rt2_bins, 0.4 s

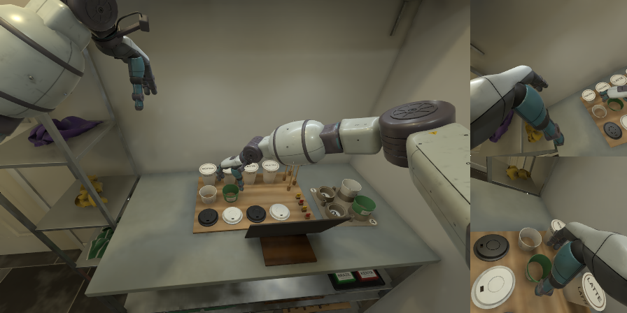R 792 -66 125, -1 -1 -100, 70 72 -1, 104, tips 21 -4 153, 34 120 155, 9 120 154. L 743 197 562, 0 0 -100, -100 0 0, 119, tips 22 14 152, 30 -130 154, 6 -130 154. Base. Camera 140 -9 746, 81 -10 -58, -12 -99 0

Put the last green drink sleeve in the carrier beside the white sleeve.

0 129 130 109 128 129 130 32 128 128 128 128 128 128 128 128 128 128 128 128 128 128 128 0 128 128 128 128 128 128 128 128 128 128 128 128
